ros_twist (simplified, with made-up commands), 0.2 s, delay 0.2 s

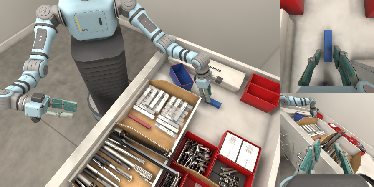R 589 -118 227, 25 92 -30, 91 -12 40, 42. L 545 535 44, 30 31 -90, 71 -70 -1, 37. Camera 954 93 839, -53 10 -84, 21 98 -1

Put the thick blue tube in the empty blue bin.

right_twist: {linear: {x: 0.000, y: 0.000, z: 0.000}, angular: {x: 0.00, y: 0.00, z: 0.00}}
right_gripper: {position: 0.042}
left_twist: {linear: {x: 0.002, y: 0.000, z: -0.021}, angular: {x: 0.00, y: 0.00, z: 0.00}}
left_gripper: {position: 0.037}
